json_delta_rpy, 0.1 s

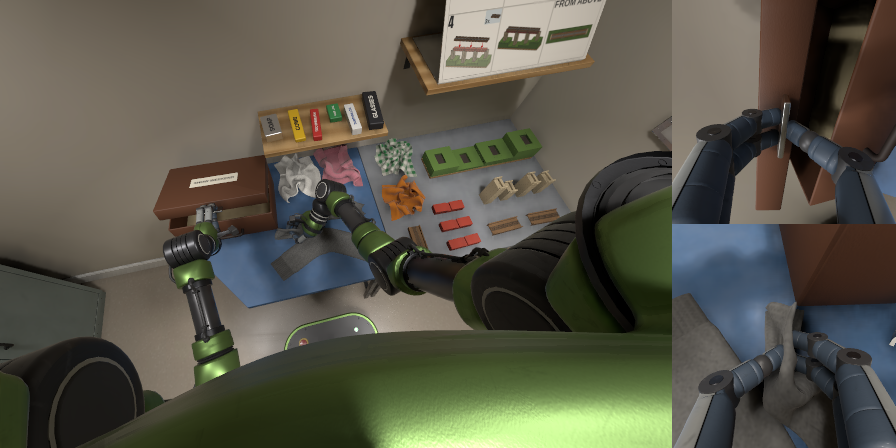R 497 48 25, 21 63 -75, 98 -14 16, 0, tips 0 -4 141, 12 12 147, -12 9 145. L 539 258 198, 92 -1 -40, -40 0 -92, 0, tips 0 8 142, 12 -9 145, -12 -9 145. Base. Camera 89 -13 939, 40 -10 -91, -24 -97 0

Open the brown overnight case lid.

{"right": {"position": {"x": 0.2, "y": -1.3, "z": -0.2}}}
